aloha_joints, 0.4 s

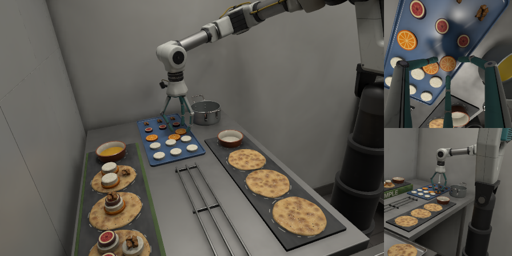R joints 45 68 -59 82 -104 77 12, 489 -456 30, 1 0 -100, -100 3 -1, 61, tips 0 -37 199, 32 19 199, -32 19 199. Torso joints 531. Base. Camera 757 447 499, -30 -84 -45, -93 37 -7
[0.788, 1.184, -1.021, 1.423, -1.823, 1.339, 0.217, 0.35, 0.000, -0.037, 0.199, 0.032, 0.019, 0.199, -0.032, 0.019, 0.199, 0.531, 0.000, 0.000, 0.000]

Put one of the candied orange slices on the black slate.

[0.774, 1.170, -1.027, 1.399, -1.830, 1.315, 0.207, 0.35, 0.000, -0.037, 0.199, 0.032, 0.019, 0.199, -0.032, 0.019, 0.199, 0.531, 0.000, 0.000, 0.000]
